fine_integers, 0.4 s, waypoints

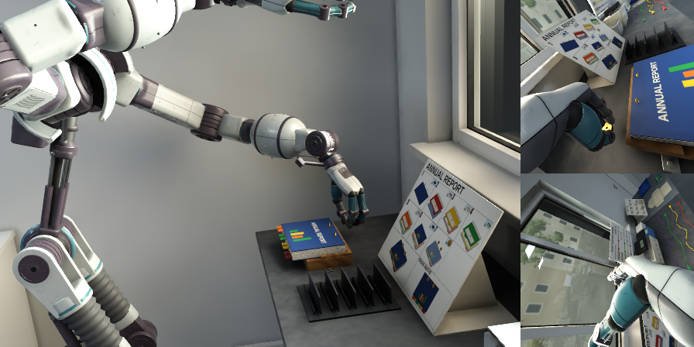R 626 -441 737, 95 30 -1, 27 -87 -41, 119, tips 21 -14 152, 30 130 154, 6 130 155. L 747 91 49, 0 -1 -100, -55 84 -1, 13, tips 22 -41 153, 35 -71 155, 9 -76 154. Base. Camera 396 -1630 740, 5 96 -28, 99 -9 -10
62601,-44057,73725,-19287,1126,-17922,11900,2131,-1360,15190,2994,12957,15361,575,13024,15452,74704,9074,4899,-8992,30071,-102,1267,2160,-4065,15296,3453,-7129,15456,920,-7615,15395,0,0,0

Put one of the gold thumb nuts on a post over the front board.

62543,-44039,73755,-19325,1099,-17942,11900,2124,-1353,15192,2996,12954,15362,572,13023,15453,74588,7544,11421,-13224,28350,-174,86,2361,-6020,14631,3221,-6126,15090,845,-6675,15011,21,-12,0
